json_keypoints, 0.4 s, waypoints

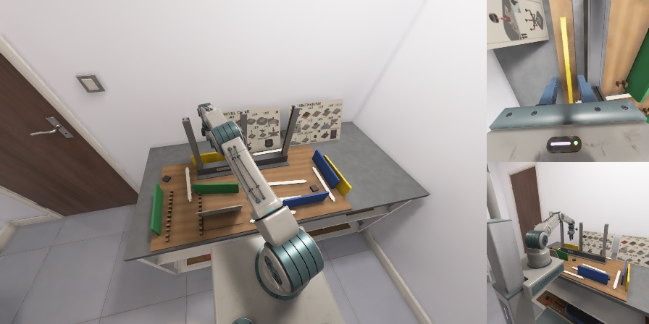R 746 175 185, 0 0 -100, -100 1 0, 36. Base. Head -11 49. Camera 0 135 855, 64 -13 -76, -20 -98 0
{"arm": {"points": [745.7, 174.8, 304.5, 773.6, 174.5, 184.5, 717.8, 175.1, 184.5]}, "base": [0.0, 0.0, 0.000], "head": [-0.199, 0.859]}

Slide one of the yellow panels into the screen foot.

{"arm": {"points": [746.1, 175.5, 192.7, 774.2, 175.1, 72.8, 718.4, 175.7, 72.7]}, "base": [-0.1, 0.0, 0.000], "head": [-0.197, 0.859]}
